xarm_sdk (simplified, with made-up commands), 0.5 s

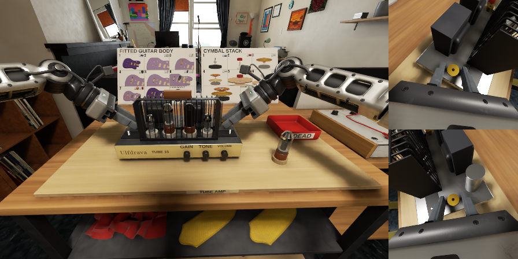R 579 -74 85, 6 70 -71, 100 -9 0, 39. L 555 217 85, 30 -64 -70, -91 -42 -1, 38. Base. Head 3 30. Camera 130 5 310, 86 5 -50, 5 -100 0
right.set_servo_cartesian([579.2, -74.0, 84.9, -179.8, -44.9, 84.9])
right.set_gripper_position(299)
left.set_servo_cartesian([555.4, 216.7, 84.9, -179.5, -45.2, -65.8])
left.set_gripper_position(294)
base.move(0.0, 0.0, 0.0)
head.move(3.0, 30.1)

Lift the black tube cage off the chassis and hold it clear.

right.set_servo_cartesian([554.8, -102.6, 153.0, -179.8, -44.8, 81.2])
right.set_gripper_position(322)
left.set_servo_cartesian([542.9, 218.0, 178.6, -179.4, -45.3, -71.3])
base.move(-0.1, 0.0, 0.0)
head.move(2.9, 30.1)
